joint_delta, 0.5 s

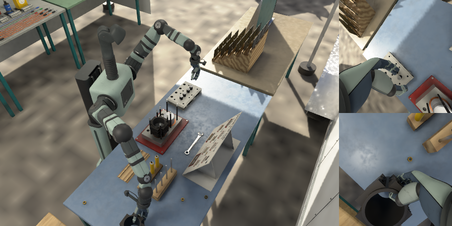R joints 121 32 -18 77 21 -31 -123, 409 -608 90, -23 -79 -56, 14 54 -83, 44, tips 14 34 100, 18 92 103, 3 90 106, -11 92 102. L joints 151 38 29 97 71 -40 26, 458 310 282, -14 -55 -82, -21 -79 57, 40, tips 12 -13 104, 20 -65 105, 6 -66 106, -8 -34 55. Torso joints 722. Base. Camera 747 -1024 1428, -22 64 -74, 95 31 -1

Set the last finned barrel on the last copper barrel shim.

R508492498514508514505485t502513495i500477505m500487500r501492502 L501503499503499502500501t500500500i500500500m499499500r500500500 B500500500
